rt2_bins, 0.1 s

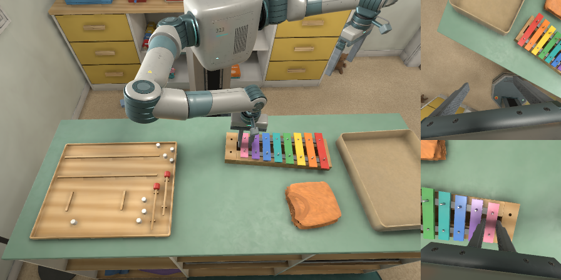R 507 -114 835, 0 0 -100, -48 -88 0, 29. L 431 334 1026, 1 0 -100, 24 -97 0, 128. Base. Camera 960 -454 1658, -53 22 -82, 40 92 -1

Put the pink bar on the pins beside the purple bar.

0 128 128 128 128 128 128 167 128 128 128 128 128 128 0 128 128 128
